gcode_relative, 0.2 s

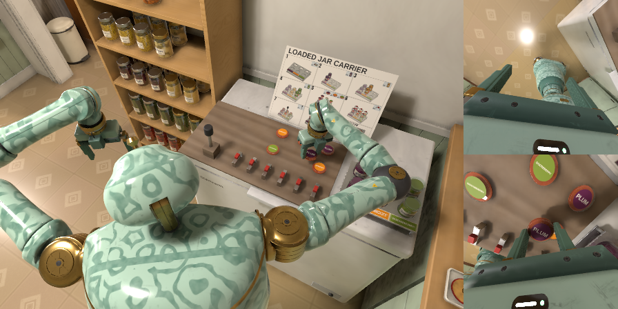R 462 -440 75, 0 0 -100, 18 -98 0, 50. L 420 218 248, 0 0 -100, 0 -100 0, 110. Base. Camera -171 -121 968, 60 -3 -80, -10 -99 -4

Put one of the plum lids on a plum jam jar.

T1 G91 G1 X-17.0 Y-34.0 Z17.9 A0.0 B0.0 C0.0 S37.6
